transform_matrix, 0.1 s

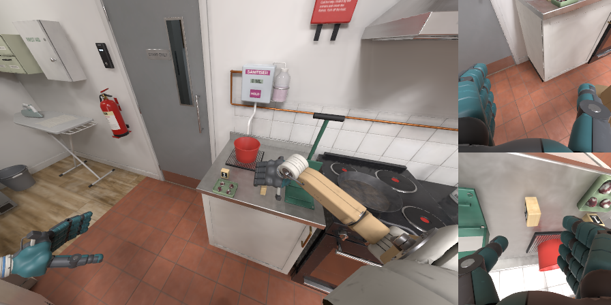R 524 -472 121, 57 -16 -81, 51 84 19, 97, tips 0 -64 181, 43 59 184, 14 59 184, -14 59 184, -43 59 184. L 610 343 49, 35 -77 -53, -93 -35 -10, 156, tips 0 97 180, 43 -93 183, 14 -93 183, -14 -93 183, -43 -93 183. Camera 98 -38 694, 73 -35 -58, -43 -90 0
right matrix: -0.644 0.512 0.568 0.524 0.521 0.838 -0.165 -0.472 -0.560 0.190 -0.806 0.121; gripper: 0.097; thumb: 0.000 -0.064 0.181; index: 0.043 0.059 0.184; middle: 0.014 0.059 0.184; ring: -0.014 0.059 0.184; little: -0.043 0.059 0.184
left matrix: 0.107 -0.931 0.350 0.610 -0.527 -0.352 -0.774 0.343 0.843 -0.101 -0.528 0.049; gripper: 0.156; thumb: 0.000 0.097 0.180; index: 0.043 -0.093 0.183; middle: 0.014 -0.093 0.183; ring: -0.014 -0.093 0.183; little: -0.043 -0.093 0.183

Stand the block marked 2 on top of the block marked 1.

right matrix: -0.649 0.504 0.570 0.526 0.514 0.843 -0.160 -0.465 -0.560 0.189 -0.806 0.084; gripper: 0.077; thumb: 0.000 -0.053 0.181; index: 0.043 0.047 0.184; middle: 0.014 0.047 0.184; ring: -0.014 0.047 0.184; little: -0.043 0.047 0.184
left matrix: 0.106 -0.930 0.351 0.610 -0.526 -0.352 -0.774 0.343 0.844 -0.103 -0.527 0.049
